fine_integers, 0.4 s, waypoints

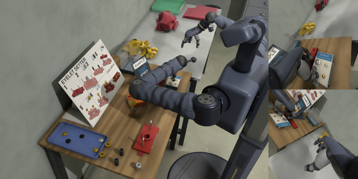R 491 -380 127, 0 0 -100, 75 66 0, 58, tips 15 -3 124, 15 96 125, 6 44 74, -10 41 66, -21 39 59. L 451 -114 40, 0 -1 -100, -90 43 0, 16, tips 17 -26 106, 17 -69 108, 6 -44 65, -10 -41 58, -22 -41 52. Base. Camera -163 919 1004, 49 -56 -67, -75 -66 0
49060,-38035,12724,12976,28586,27,5787,1523,-302,12423,1485,9600,12519,616,4370,7407,-957,4068,6564,-2102,3903,5942,45118,-11435,4018,16764,-26452,123,1576,1708,-2567,10613,1695,-6860,10820,633,-4426,6493,-1017,-4123,5806,-2189,-4072,5237,0,0,0

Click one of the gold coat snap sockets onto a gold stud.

49061,-37933,12758,12972,28582,11,5735,1526,-301,12426,1488,9601,12521,617,4371,7417,-959,4068,6572,-2164,3912,5891,46042,-2666,6431,17450,-26056,144,1595,1695,-2549,10615,1695,-6860,10720,633,-4403,7361,-1017,-4023,6406,-2089,-3972,5737,-1,0,4
